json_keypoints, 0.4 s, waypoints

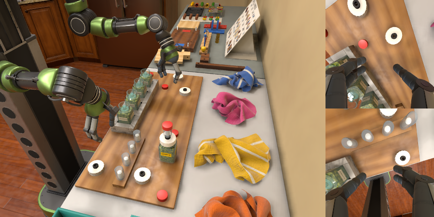R 393 -201 121, 0 -1 -100, -23 -97 1, 60, tips 0 -39 145, 12 38 146, -12 38 146. L 529 189 118, -2 1 -100, 84 -54 -2, 60, tips 0 39 146, 12 -38 147, -12 -38 147. Base. Camera 740 -679 650, -21 75 -63, 97 25 -3
{"right": {"points": [393.6, -199.4, 241.1, 402.4, -161.7, 120.7, 384.2, -239.8, 121.6], "thumb": [0.0, -39.2, 145.3], "index": [11.5, 38.3, 146.5], "middle": [-11.5, 38.0, 146.2]}, "left": {"points": [531.4, 187.7, 237.5, 562.7, 167.3, 116.6, 495.1, 210.6, 118.5], "thumb": [0.0, 39.1, 145.6], "index": [11.5, -38.2, 146.6], "middle": [-11.5, -38.4, 146.6]}, "base": [0.0, 0.0, 0.000]}

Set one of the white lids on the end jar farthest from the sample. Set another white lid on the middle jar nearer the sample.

{"right": {"points": [385.5, -285.1, 185.9, 395.6, -246.2, 65.8, 374.9, -324.3, 66.0], "thumb": [0.0, -39.4, 145.4], "index": [11.5, 38.6, 146.5], "middle": [-11.5, 38.4, 146.2]}, "left": {"points": [599.5, 226.2, 185.2, 635.7, 209.0, 65.1, 562.5, 243.6, 65.4], "thumb": [0.0, 39.4, 145.6], "index": [11.5, -38.7, 146.7], "middle": [-11.5, -38.8, 146.7]}, "base": [0.0, 0.1, 0.000]}
